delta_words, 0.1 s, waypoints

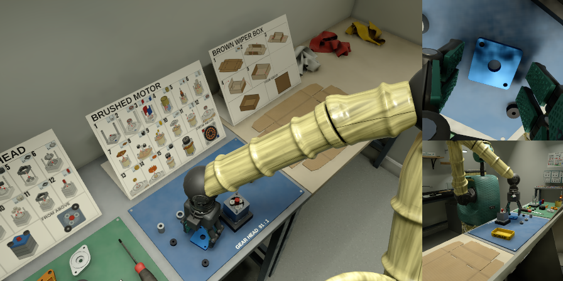R -16 845 425, -1 100 1, 85 1 -53, 69. Camera 890, 1 74 67, 100 -1 0

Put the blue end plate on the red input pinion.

R down 4
